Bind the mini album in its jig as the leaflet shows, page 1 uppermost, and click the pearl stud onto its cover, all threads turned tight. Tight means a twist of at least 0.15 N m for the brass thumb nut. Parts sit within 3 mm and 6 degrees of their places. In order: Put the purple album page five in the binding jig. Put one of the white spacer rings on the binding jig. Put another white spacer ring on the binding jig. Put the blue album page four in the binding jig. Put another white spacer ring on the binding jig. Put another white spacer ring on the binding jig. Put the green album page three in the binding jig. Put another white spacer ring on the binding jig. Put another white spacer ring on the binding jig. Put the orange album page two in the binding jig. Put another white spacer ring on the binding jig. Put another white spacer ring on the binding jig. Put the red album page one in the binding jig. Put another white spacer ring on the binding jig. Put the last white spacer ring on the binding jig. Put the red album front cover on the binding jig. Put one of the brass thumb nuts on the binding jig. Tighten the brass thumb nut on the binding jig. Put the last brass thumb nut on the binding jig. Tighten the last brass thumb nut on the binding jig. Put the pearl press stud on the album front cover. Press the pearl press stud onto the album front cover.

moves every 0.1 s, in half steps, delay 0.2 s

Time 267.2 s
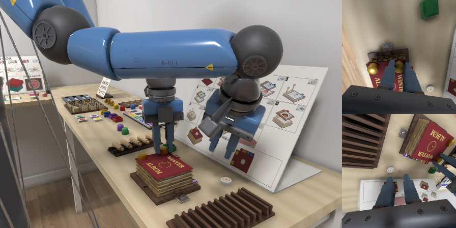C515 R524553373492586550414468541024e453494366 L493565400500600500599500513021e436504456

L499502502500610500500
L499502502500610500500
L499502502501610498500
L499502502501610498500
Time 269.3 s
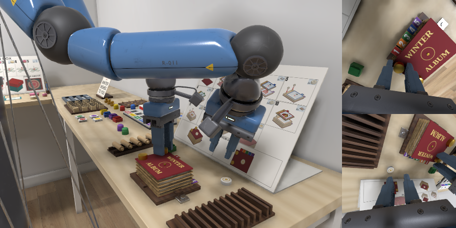C515 R524553373492586550414468541024e453494366 L493565400500600500452500412029e436504456

L500500500500390500500
L499498502500390500500
L499498502500390500500
L500500500500390500500
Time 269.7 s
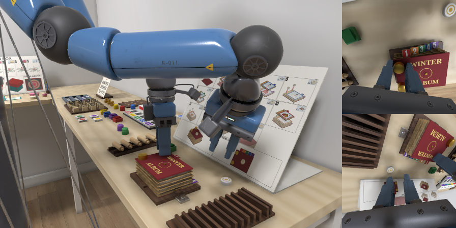C515 R524553373492586550414468541024e453494366 L493565400500600500529500404029e436504456

L500500500500390500500
L498498499500390500500
L498500499500390500500
L500500500500390500500
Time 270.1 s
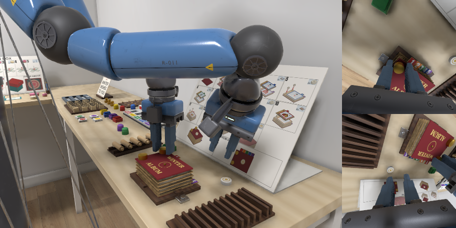C515 R524553373492586550414468541024e453494366 L493565400500600500591500459029e436504456

L500498500500390500500
L500498500500392500500
L500500500500392500500
L499500502500390500500
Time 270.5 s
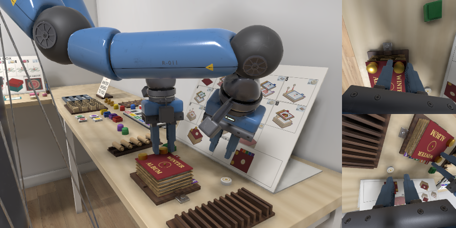C515 R524553373492586550414468541024e453494366 L493565400500600500592500540029e436504456

L499500502500390500500
L500500500500390500500
L500498500500390500500
L498498499500390500500
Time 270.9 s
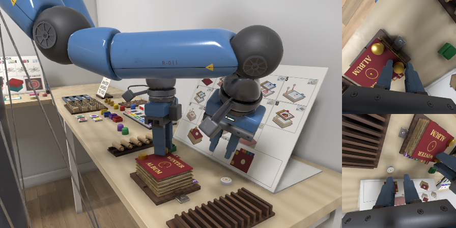C515 R524553373492586550414468541024e453494366 L493565400500600500531500595029e436504456

L498500499498390499500
L500500500498390499500
L499500502500390500500
L500498500500390500500
